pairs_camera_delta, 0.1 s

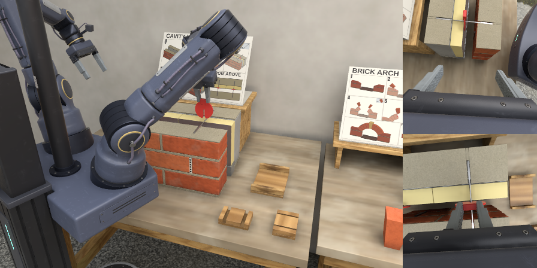R 8 -131 1276, 13 71 69, 94 13 -31, 25. L -418 -246 1360, 50 84 22, -34 42 -84, 101. Base. Camera 766, -2 -90 -44

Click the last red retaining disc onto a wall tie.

R: position x=+0 y=+2 z=+1 rotation rx=+0.0 ry=+0.4 rz=+0.2 grip=-13 | L: position x=+0 y=+0 z=+0 | base forward=+0 left=+0 turn_left=+0.0
